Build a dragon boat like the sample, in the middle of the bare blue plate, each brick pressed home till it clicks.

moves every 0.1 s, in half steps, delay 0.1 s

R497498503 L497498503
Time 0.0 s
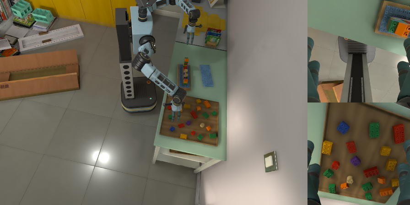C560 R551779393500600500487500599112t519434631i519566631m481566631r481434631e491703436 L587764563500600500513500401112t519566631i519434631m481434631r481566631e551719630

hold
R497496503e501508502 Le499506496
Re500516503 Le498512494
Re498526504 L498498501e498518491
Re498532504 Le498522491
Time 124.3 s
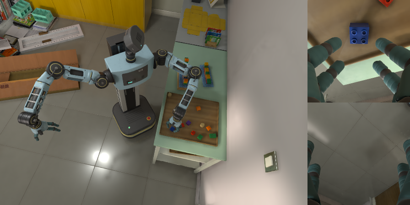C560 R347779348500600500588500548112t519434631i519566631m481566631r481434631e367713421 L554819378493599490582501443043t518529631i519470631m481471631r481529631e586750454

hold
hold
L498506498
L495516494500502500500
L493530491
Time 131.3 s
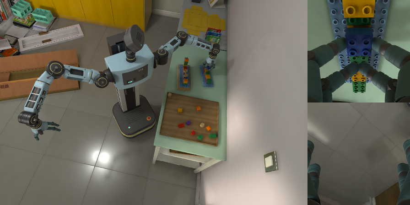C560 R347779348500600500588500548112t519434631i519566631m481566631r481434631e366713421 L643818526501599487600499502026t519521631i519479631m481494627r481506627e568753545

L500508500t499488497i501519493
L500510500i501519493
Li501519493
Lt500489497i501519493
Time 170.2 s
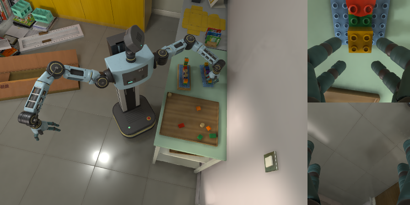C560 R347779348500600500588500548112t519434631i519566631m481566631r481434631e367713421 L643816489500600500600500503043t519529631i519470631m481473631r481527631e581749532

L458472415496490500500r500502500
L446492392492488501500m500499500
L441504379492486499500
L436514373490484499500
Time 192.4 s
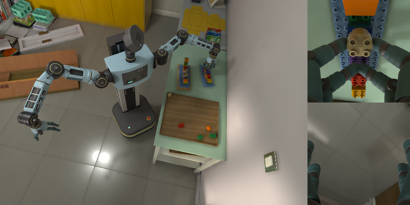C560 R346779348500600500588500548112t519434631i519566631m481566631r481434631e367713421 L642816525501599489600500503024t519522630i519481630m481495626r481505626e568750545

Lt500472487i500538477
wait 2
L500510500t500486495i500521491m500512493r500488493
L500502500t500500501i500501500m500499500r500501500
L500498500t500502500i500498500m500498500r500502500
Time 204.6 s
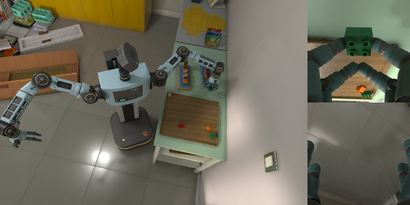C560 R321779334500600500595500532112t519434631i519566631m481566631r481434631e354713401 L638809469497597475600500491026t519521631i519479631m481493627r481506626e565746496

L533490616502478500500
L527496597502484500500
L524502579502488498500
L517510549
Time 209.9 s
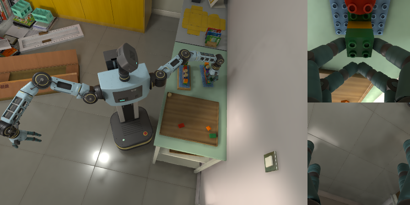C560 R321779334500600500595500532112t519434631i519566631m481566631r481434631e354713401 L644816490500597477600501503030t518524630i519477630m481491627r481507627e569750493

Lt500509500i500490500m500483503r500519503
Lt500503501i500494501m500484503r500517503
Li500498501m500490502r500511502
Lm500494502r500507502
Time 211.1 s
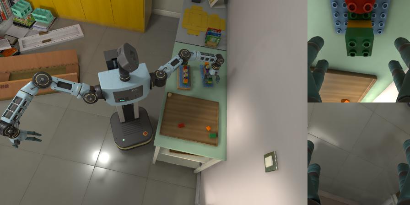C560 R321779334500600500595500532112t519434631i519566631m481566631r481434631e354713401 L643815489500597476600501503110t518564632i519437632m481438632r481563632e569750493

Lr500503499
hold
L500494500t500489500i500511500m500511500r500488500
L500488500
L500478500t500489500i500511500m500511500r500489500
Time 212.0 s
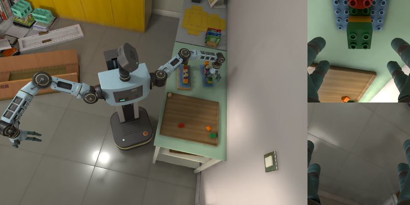C560 R321779334500600500595500532112t519434631i519566631m481566631r481434631e354713401 L643810489500597476600501503077t518546631i519453631m481452631r481547631e568747494

L462464442502518500500t500484483i500517483m500517483r500483483
L448480419504528499500t500488486i500514484m500515484r500486485
L434498401506536499500t500501500i500502499m500503499r500498499
L428510390508540499500t500493497i500511495m500511495r500489495
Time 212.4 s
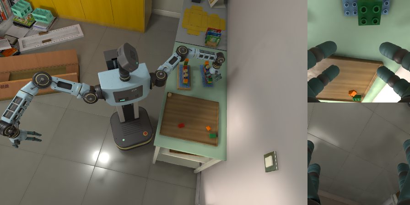C560 R321779334500600500595500532112t519434631i519566631m481566631r481434631e354713401 L637804480498598478600500493042t518529613i519470615m481470616r481529615e562744498

L425518383508542499500t500498499i500502499m500502499r500498499
L423522381506542499500t500490494i500513493m500513493r500488493e489494506
L423524383506542499500t500488492i500518489m500518489r500483489e498498502
L423526383506544499500t500501499i500500498m500499498r500501498e505498497
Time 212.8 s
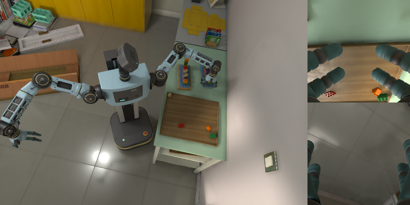C560 R321779333500600500595500532112t519434631i519566631m481566631r481434631e354713401 L625807462495599484596500470029t519523611i519478612m481478613r481522612e558742500

L423526383506544499500t500503499i500495498m500495497r500505499e513496492
L423526383507544497500t500508503i500488503m500488502r500512503e525496484
L423524381505542497500r500507502e531500481
L423526383505542497500e541500472
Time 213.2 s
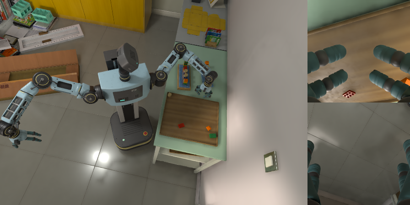C560 R321779333500600500595500532112t519434631i519566631m481566631r481434631e354713401 L613811443494599490586500448033t519525610i519476610m481476610r481524610e561741498

L423526383505544497500e550502463
L423526383505544497500e560510453
L423524383505544495500
L423524383505542495500
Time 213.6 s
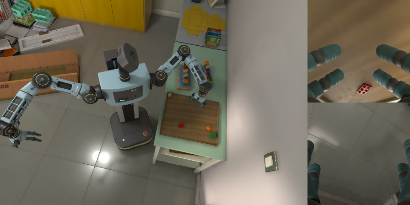C560 R321779333500600500595500532112t519434631i519566631m481566631r481434631e354713401 L601815424495600495571500429037t519527611i519473611m481473611r481527611e570742491

L423524385503542494500
L424524387503542494500
L428522392501540494500
L436520403501534494500
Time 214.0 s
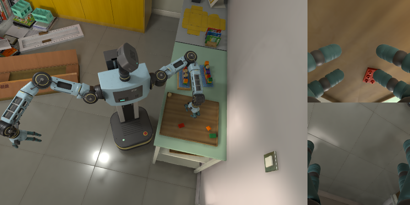C560 R321779333500600500595500532112t519434631i519566631m481566631r481434631e354713401 L588819405497600499552500415037t519527611i519473611m481473611r481527611e582745477

L446516419501528496500
L457512439501518496500
L470508457
L482504473498504500500
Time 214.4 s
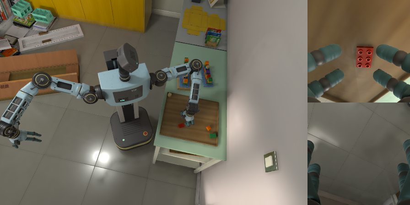C560 R321779333500600500595500532112t519434631i519566631m481566631r481434631e354713401 L580822392500600500538500408037t519527611i519473611m481473611r481527611e589748465

L492502487
hold
hold
L500500502
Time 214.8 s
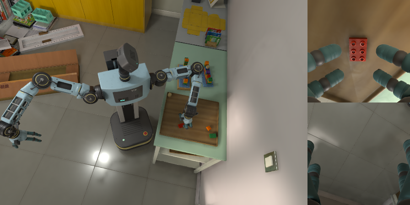C560 R321779333500600500595500532112t519434631i519566631m481566631r481434631e354713401 L578822389500600500537500407037t519527611i519473611m481473611r481527611e589749463

hold
hold
hold
hold
L501500504
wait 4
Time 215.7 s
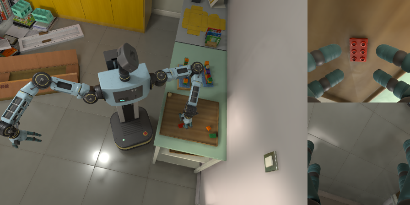C560 R321779333500600500595500532112t519434631i519566631m481566631r481434631e354713401 L578822390500600500537500407037t519527611i519473611m481473611r481527611e589749463

L494508499
L488520498
L483538495500502500500
L481552495
L484560496
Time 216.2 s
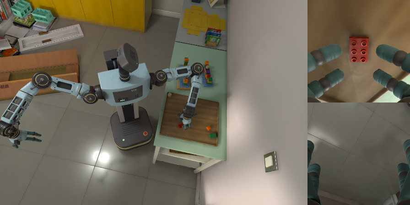C560 R321779333500600500595500532112t519434631i519566631m481566631r481434631e354713401 L576827389500600500537500407037t519527611i519473611m481473611r481527611e590750461

L490558498
L496546499500500500500
L498534502
hold
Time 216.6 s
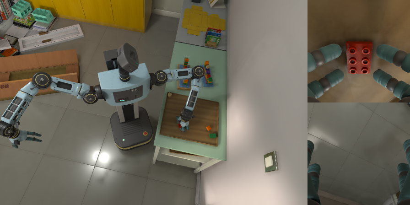C560 R321779333500600500595500532112t519434631i519566631m481566631r481434631e354713401 L574835388500600500537500407037t519527611i519473611m481473611r481527611e591752457

hold
L500504502
Lt500496498i500504498m500504498r500496498
Lt500490498i500510498m500510498r500490498
Li500510498m500510498r500490498
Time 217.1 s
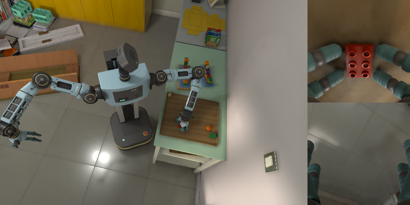C560 R321779333500600500595500532112t519434631i519566631m481566631r481434631e354713401 L574836388500600500537500407030t519523610i519477610m481477610r481523610e591752457

Li500506499m500506499r500494499
Lt500499498i500502498m500502498r500498498
Lt500498498i500504497m500504497r500496497
hold
Lm500503498r500497498
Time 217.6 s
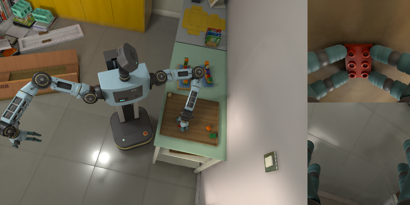C560 R321779333500600500595500532112t519434631i519566631m481566631r481434631e354713401 L574836388500600500537500407022t519519608i519480608m481481608r481519608e591752457

hold
L502500502
hold
L502498502
Lt500498499i500503499m500503499r500497499
L502498500t500498499i500503499
Lt500497499i500504499m500504499r500496499
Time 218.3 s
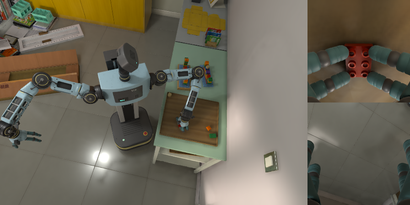C560 R321779333500600500595500532112t519434631i519566631m481566631r481434631e354713401 L574836388500600500537500407020t519518608i519482608m481482607r481518607e591752457

L500496500i500505498m500505498
L500494502m500506498r500495498
L500490502t500496498i500507497m500507497r500494497
L500484502t500495497i500507496m500507496r500493496
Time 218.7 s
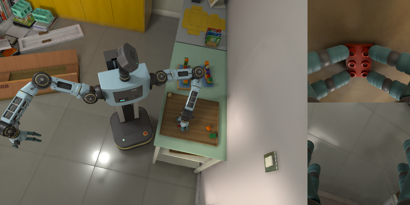C560 R321779333500600500595500532112t519434631i519566631m481566631r481434631e354713401 L574835388500600500537500407020t519518608i519482608m481482608r481518608e591752457

L500474502r500492496
L503466505
L511458518500496500500
L524456538500492500500
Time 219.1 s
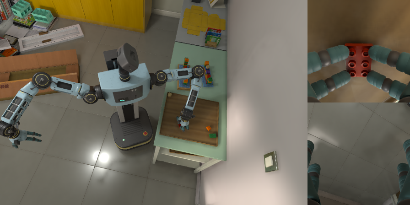C560 R321779333500600500595500532112t519434631i519566631m481566631r481434631e354713401 L575831389500600500537500407020t519518608i519482608m481482608r481518608e590750460

L545458566500482500500e472476579
L559462590500472500500e456472600
L571468606500464500500
L573474615502460500500
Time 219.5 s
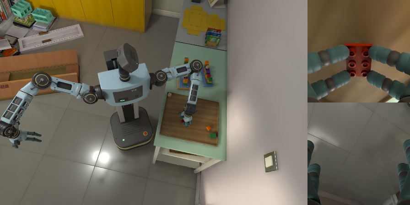C560 R321779333500600500595500532112t519434631i519566631m481566631r481434631e354713401 L582824399500600500546500411020t519518608i519482608m481482608r481518608e584746474

L577480619502458500500
L579480619502458500500
L579480619500458500500
L579480619500458498500e432480560
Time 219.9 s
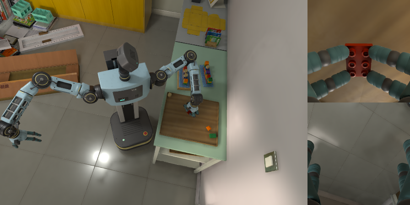C560 R321779333500600500595500532112t519434631i519566631m481566631r481434631e354712401 L596820420500600500568500427020t519518608i519482608m481482608r481518608e573741489

L579480619500458498500e437488551
L579480619502458498500e445494542
L579480619502458500500
L579480619502460500500
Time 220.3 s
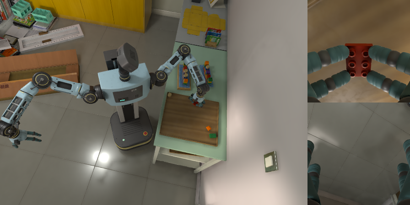C560 R321779333500600500595500532112t519434631i519566631m481566631r481434631e354713401 L607817437500600500582500442020t519518608i519482608m481482608r481518608e563739496

L579480619502460500500
L579480617502460498500e482500511
L579480617500458498500e491506507
L579480617500458498500e500510502
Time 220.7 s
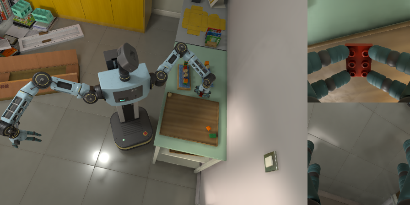C560 R321779333500600500595500532112t519434631i519566631m481566631r481434631e354713401 L620814456500600500593500462020t519518608i519482608m481482608r481518608e560739499

L579480617502458498500e513508494
L579482615502458498500e522506487
L576484611502460498500e531512483
L571488602502464498500
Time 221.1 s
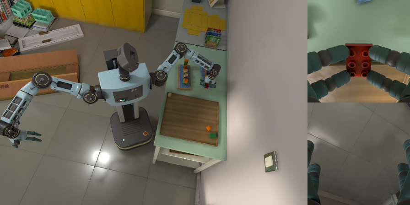C560 R321779334500600500595500532112t519434631i519566631m481566631r481434631e354713401 L633811476500600500599500485020t519518608i519482608m481482608r481518608e562740497

L559492588502472498500
L548500570502480498500
L531508545502488498500
L519516523
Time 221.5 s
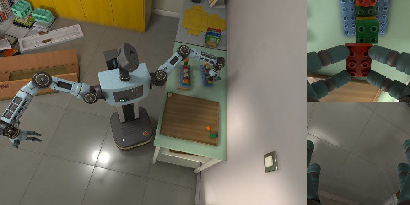C560 R321779334500600500595500532112t519434631i519566631m481566631r481434631e354713401 L642810490500600500600500501020t519518608i519482608m481482608r481518608e567743494

L509518507
L504514501
hold
hold
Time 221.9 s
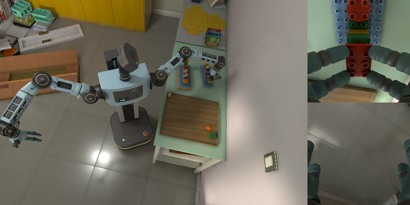C560 R321779334500600500595500532112t519434631i519566631m481566631r481434631e354713401 L644813492500600500600500503020t519518608i519482608m481482608r481518608e568744493

hold
Lt500495498m500508495
hold
hold
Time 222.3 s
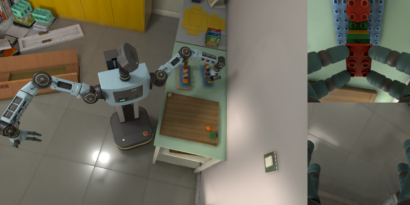C560 R321779334500600500595500532112t519434631i519566631m481566631r481434631e354713401 L644813492500600501600500503020t519518609i519482608m481482608r481518608e568744493

hold
hold
L498500498
hold
hold
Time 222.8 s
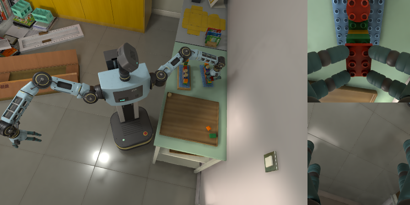C560 R321779334500600500595500532112t519434631i519566631m481566631r481434631e354713401 L644813492501600501600499502020t519518609i519482608m481482608r481518609e568743493

hold
L500502500
L500506502
L500508502
L500510500
L500510500
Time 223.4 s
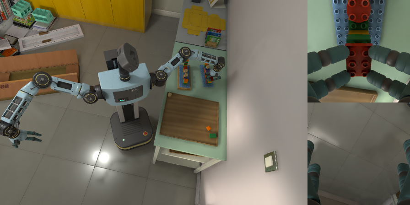C560 R321779334500600500595500532112t519434631i519566631m481566631r481434631e354713401 L644814492501600501600499503020t519518609i519482608m481482608r481518609e568744493

L500510500
L498510500
L498508498
L500506498
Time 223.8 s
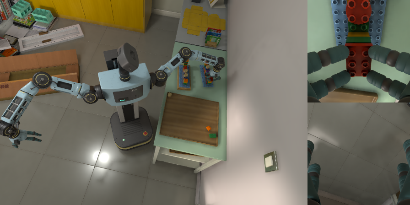C560 R321779334500600500595500532112t519434631i519566631m481566631r481434631e354713401 L643815492500600501600500503020t519518609i519482608m481482608r481518609e569744493

L500506500
hold
hold
L500510502
L499514504
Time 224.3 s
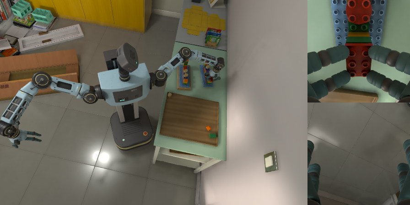C560 R321779333500600500595500532112t519434631i519566631m481566631r481434631e354713401 L643815492501600501600499503020t519518609i519482608m481482608r481518609e569744493

L501518504
L501518506
L501518506
hold
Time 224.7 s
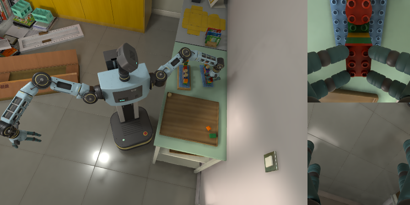C560 R321779333500600500595500532112t519434631i519566631m481566631r481434631e354713401 L643816492501600500600499502020t519518608i519482608m481482608r481518608e569745493

L501518506
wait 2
L500510502
L500502498t500496498i500506497m500506497r500494497
L500500498t500499499i500502499m500502499r500498499
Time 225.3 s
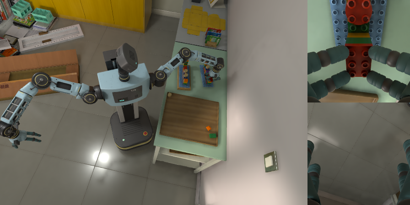C560 R321779333500600500595500532112t519434631i519566631m481566631r481434631e354713401 L643816492501600501600499502020t519518608i519482608m481482608r481518608e569745493

L500498498t500501500i500499500m500499500r500501500
Lt500504500i500497500m500497500r500504500
Lt500505500i500495500m500495500r500505500
L498498500t500508503i500492503m500492503r500508503
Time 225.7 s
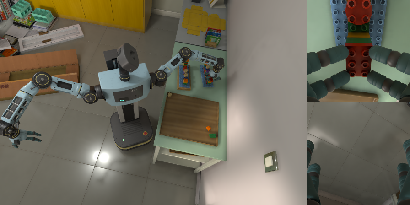C560 R321779333500600500595500532112t519434631i519566631m481566631r481434631e354713401 L643816492501600500600499503024t519520608i519480608m481480608r481520608e569744493

hold
Li500496503m500496503r500504503
hold
Lt500502503i500497503m500497503r500503503
